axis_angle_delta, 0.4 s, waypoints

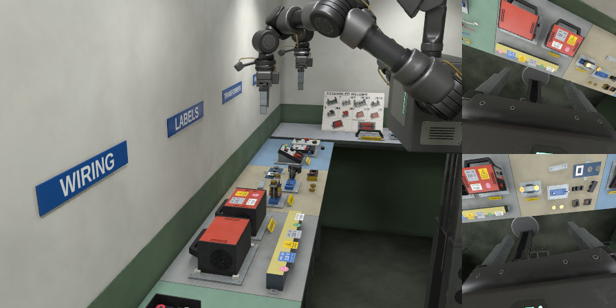R 452 -357 1359, 0 0 -100, 0 -100 0, 110. L 572 76 1345, 0 0 -100, 0 -100 0, 110. Base. Camera 480 1523 1612, 13 -95 -28, -99 -14 -1

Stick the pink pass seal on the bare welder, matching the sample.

right position: 0.0 0.1 0.1
left position: -0.6 -5.1 -11.9; rotation: -0.88 0.17 -0.44 24.0
base: 0.0 0.0 0.0
